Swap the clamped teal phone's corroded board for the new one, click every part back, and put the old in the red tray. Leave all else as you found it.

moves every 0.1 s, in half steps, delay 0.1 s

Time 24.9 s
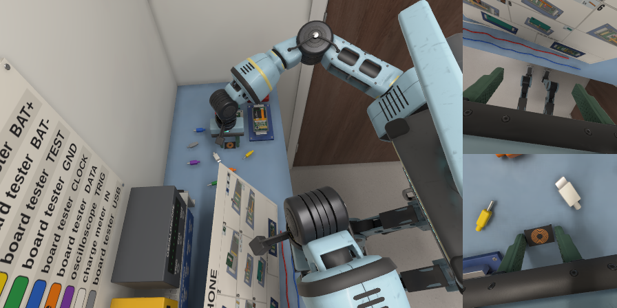C556 R481700390500600500400500500047e548619418 L522649283500600501494499600110e550608212

hold
R501490503
R502478504
R512460508
R525448517500500500504
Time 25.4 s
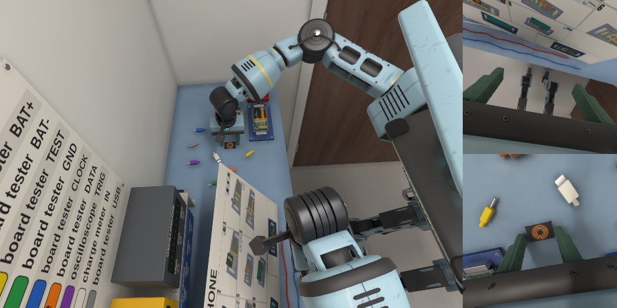C556 R483694392500600500400500500047e550617419 L522649283500600501494499600110e550608212

R544450531
R561464542
R571478552
R576488555
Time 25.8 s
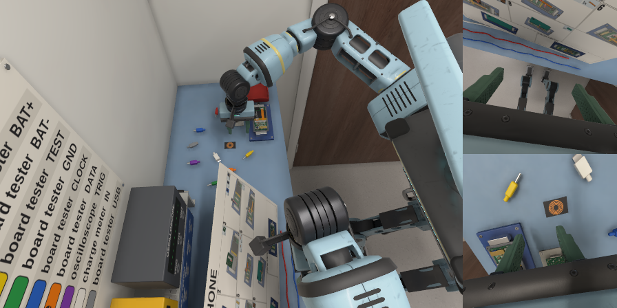C556 R497687401499600500400499500051e562613431 L522649283500600501494499600110e550608212

R575498554
R566508546
R551518536
R534524525
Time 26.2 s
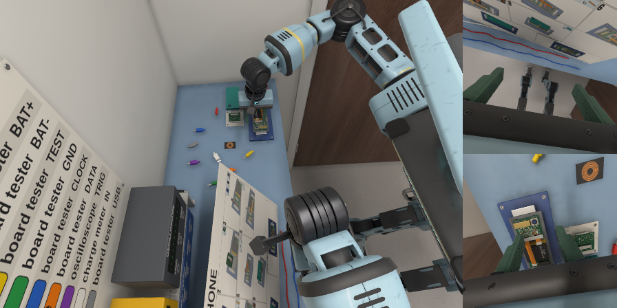C556 R509689409499600500400499500051e577618442 L522649283500600501494499600110e550608212

R518524512
R505518503
R500512500
R498508499
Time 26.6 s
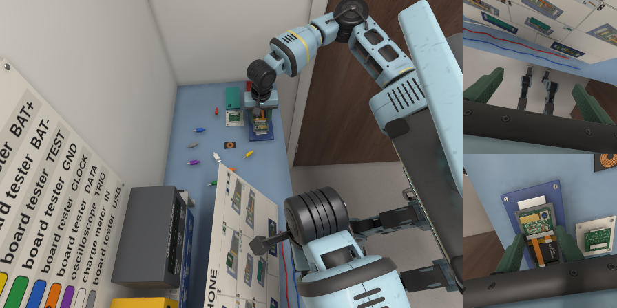C556 R511693411500600500400500500051e578620443 L522649283500600501494499600110e550608212

hold
hold
R500500500500500500460
R500500500500500500460
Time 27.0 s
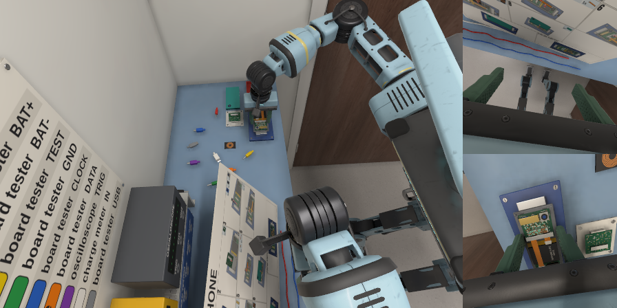C556 R511693411500600500400500500043e578620443 L522649283500600501494499600110e550608212

R500500500500500500460
R499500502500500500490
R500500500500500500490
R500500500500500500490
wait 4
R499494502
R500490500
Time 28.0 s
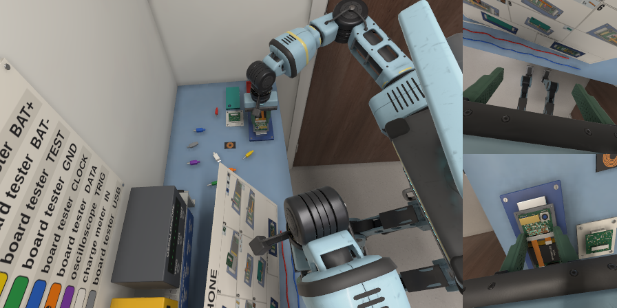C556 R511693411500600500400500500042e578620443 L522649283500600501494499600110e550608212

R500486500
R497486498
R481480492
R462474485
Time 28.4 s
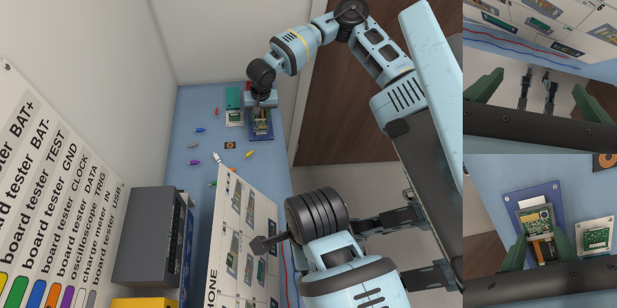C556 R510690410500600500400500500042e577618442 L522649283500600501494499600110e550608212

R437480473
R417494462
R406512457
R409530459
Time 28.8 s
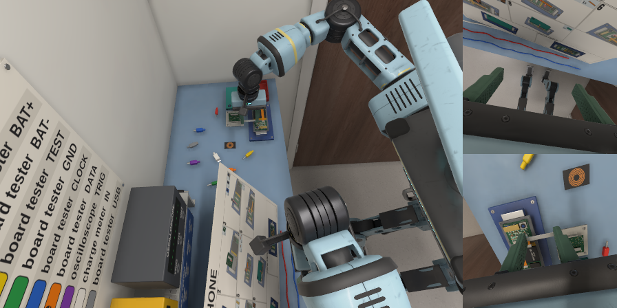C556 R493688403501600500400501500042e562613430 L522649283500600501494499600110e550608212

R427552469
R451564480
R475552491
R492528497
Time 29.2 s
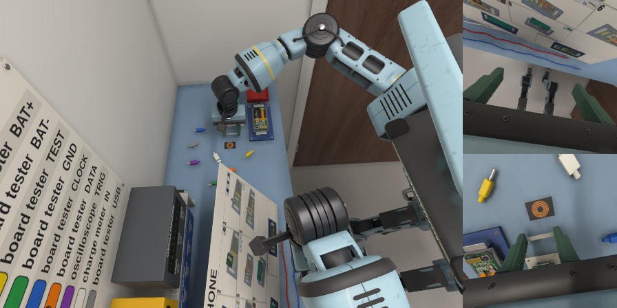C556 R482699398501600500400501500042e550619421 L522649283500600501494499600110e550608212

R500510500
hold
hold
R501502503500500500500
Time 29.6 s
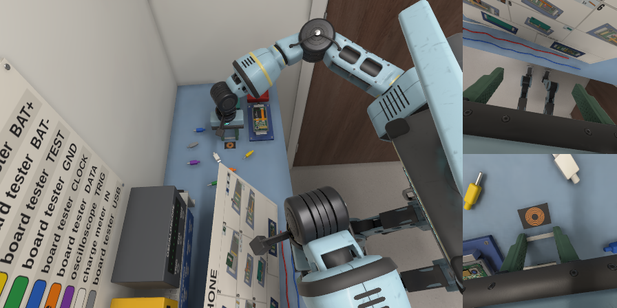C556 R481700398500600500400500500042e550619421 L522649283500600501494499600110e550608212

R502502501500500500510
R502502501500500500506
R500498500
hold
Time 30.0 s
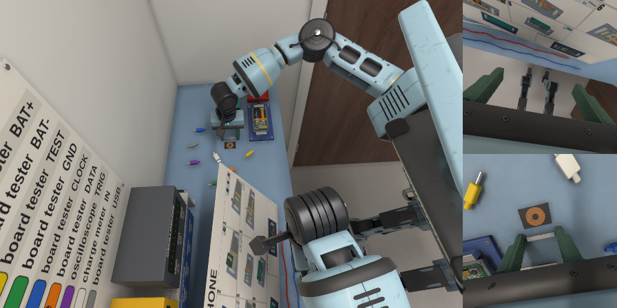C556 R482700398500600500400500500048e550619421 L522649283500600501494499600110e550608212

hold
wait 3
R500492500
R503478502
R515456510
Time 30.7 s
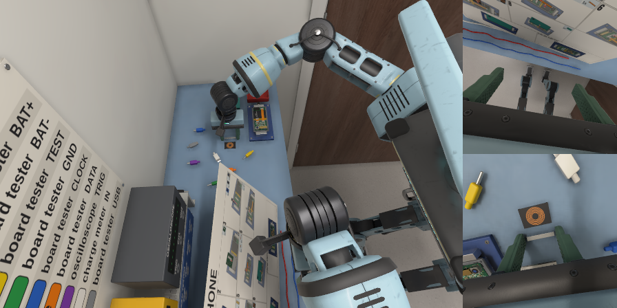C556 R482699398500600500400500500048e551618421 L522649283500600501494499600110e550608212

R533442519500500500464
R558448531
R576464541
R583484545
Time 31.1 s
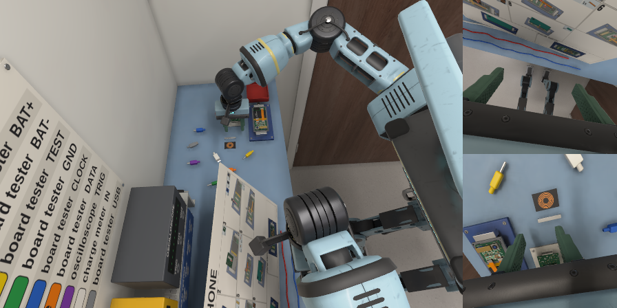C556 R493688404499600500400499500048e563613431 L522649283500600501494499600110e550608212

R581500544
R565516536
R546526525
R523520513
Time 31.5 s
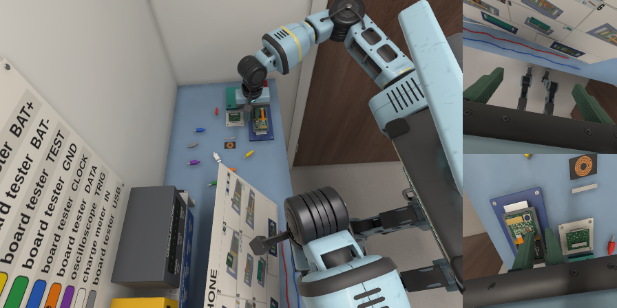C556 R507690412500600500400500500012e576617441 L522649283500600501494499600110e550608212

hold
hold
R502508501
R502514501
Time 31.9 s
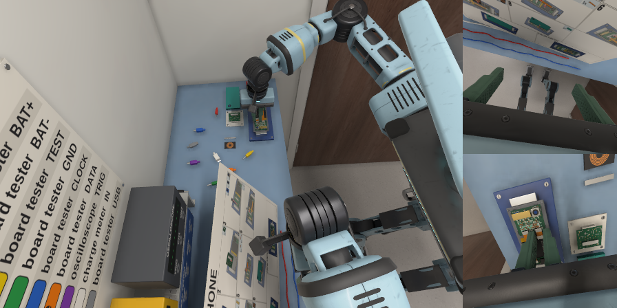C556 R508691412500600500400500500012e577618442 L522649283500600501494499600110e550608212

R502514501
R498508499
hold
R500500500
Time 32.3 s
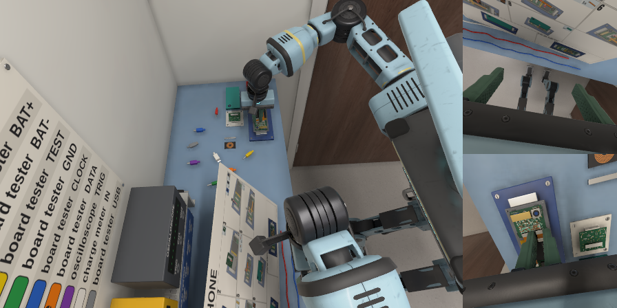C556 R508694412500600500400500500012e576619442 L522649283500600501494499600110e550608212

R500500500500500500488
R500500500
hold
hold
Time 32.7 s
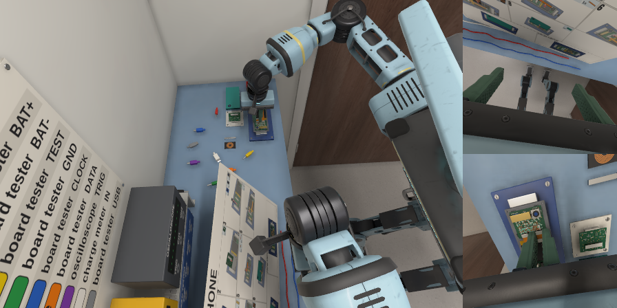C556 R508694412500600500400500500009e576619442 L522649283500600501494499600110e550608212

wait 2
R500494500
R500490500e505504503
R500486500
R498486499
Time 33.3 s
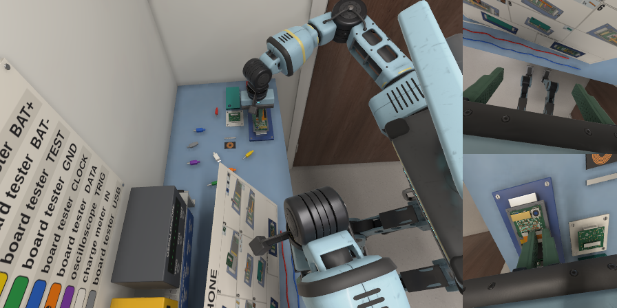C556 R508692412500600500400500500009e577619442 L522649283500600501494499600110e550608212

R486478496
R473474490
R453482484
R438494478
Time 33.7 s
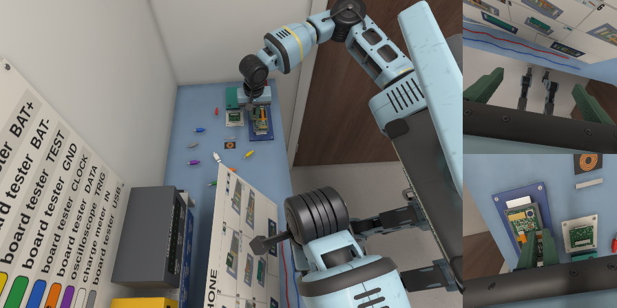C556 R501687410501600500400501500009e572616438 L522649283500600501494499600110e550608212

R432514477
R435530479
R446552484
R463564487
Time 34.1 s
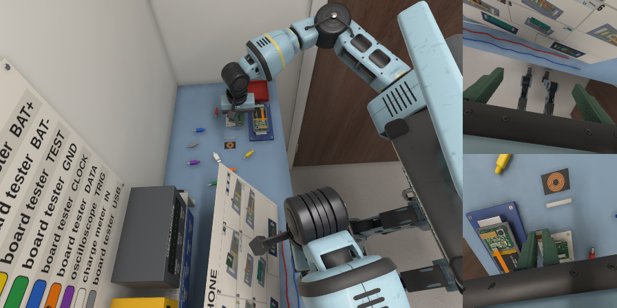C556 R488695406501600500400501500009e559616429 L522649283500600501494499600110e550608212

R482552495
R496528499
R500510500
hold
